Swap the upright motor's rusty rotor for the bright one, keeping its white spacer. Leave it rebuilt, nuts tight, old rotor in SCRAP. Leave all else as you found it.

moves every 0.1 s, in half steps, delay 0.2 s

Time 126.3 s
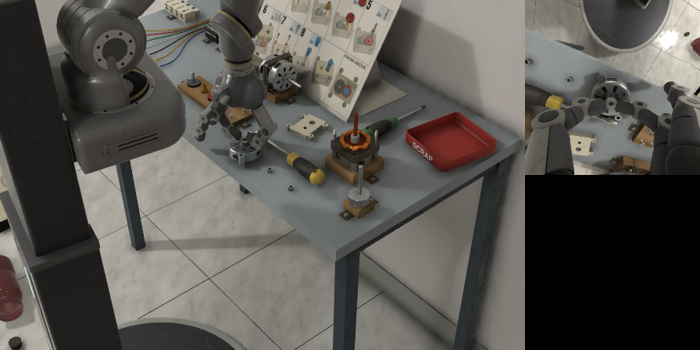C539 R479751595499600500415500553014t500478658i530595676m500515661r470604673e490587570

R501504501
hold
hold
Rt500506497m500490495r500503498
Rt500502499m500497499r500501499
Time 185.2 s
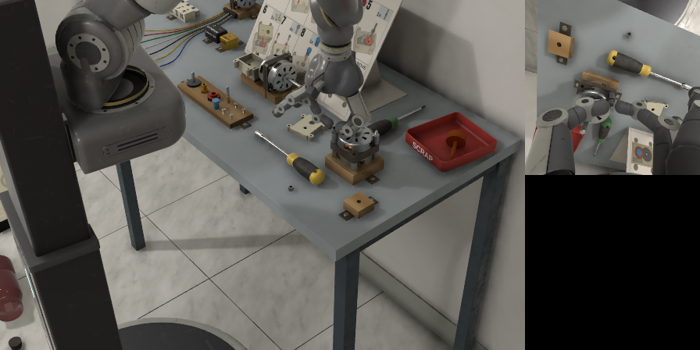C539 R527736581500600500420500560007t500483658i530623658m500514660r470616665e503589526

R500500500500502500500t500505500i500501499m500495500r500507494
R500500500500506500500
R500500500500508500500t500500499i500501499m500495500
R499500501500508500500t500502498m500496498r500501499
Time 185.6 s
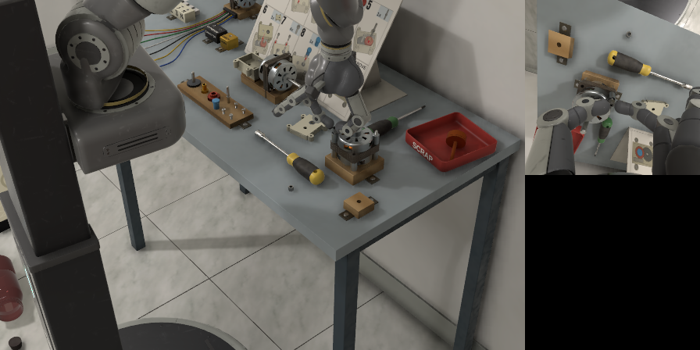C539 R527736581500600500421500562004t500484658i530624657m500512660r470622659e503589526

R499502501500522500500t500503497i500497503m500495496r500498501
R500502500500548500500t500505498i500495504r500497502
R500502500500574500500r500496503
R501500501500596500500m500495497r500495504e484480542
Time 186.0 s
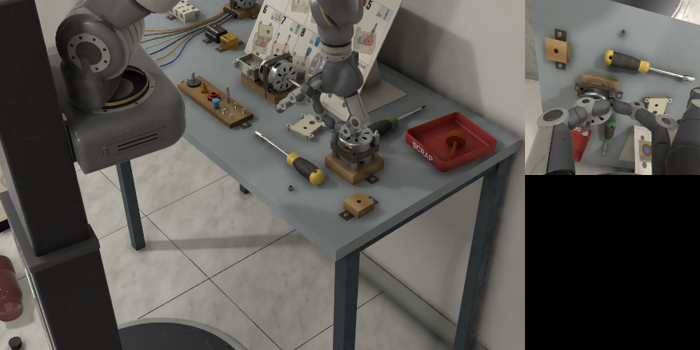C539 R527736581500600500428500569003t500484658i530625657m500511660r470624658e502588527

R501500501500606500500i500496503m500494497
R501500501500610500500t500505498i500495504m500493497r500495504
R501500501500610500500t500505497m500492496r500496503
R501502501500612500500t500506497i500496503m500491496r500496503
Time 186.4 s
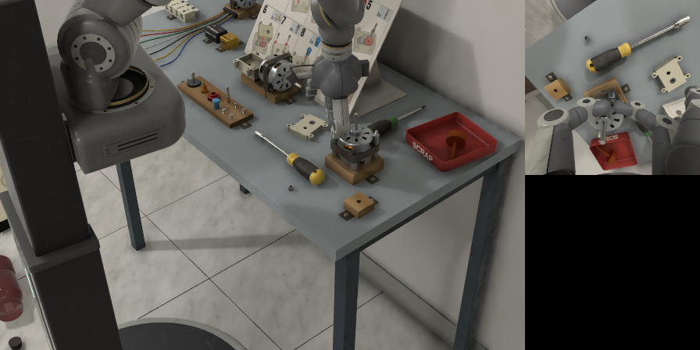C539 R528736581500600500498500600003t500485658i530619662m500511660r470618662e499585534

R503502500500612500500
R501502499500612500500t500507496i500497502m500490495r500497502
R501502499499596499500
R500502500499554499500t500508496i500497502m500489494r500497502
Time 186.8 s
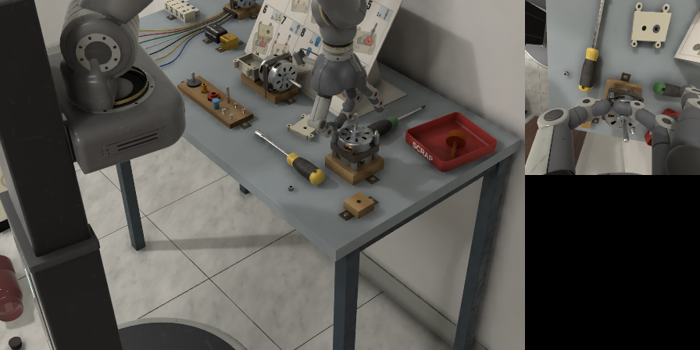C539 R528736581500600500574500567003t500485658i530614665m500511660r470614665e496582542

Rt500508495i500497502m500488493r500497502
hold
Rt500509495i500497502m500486492r500497502
Rt500506497i500499501m500491495r500499501
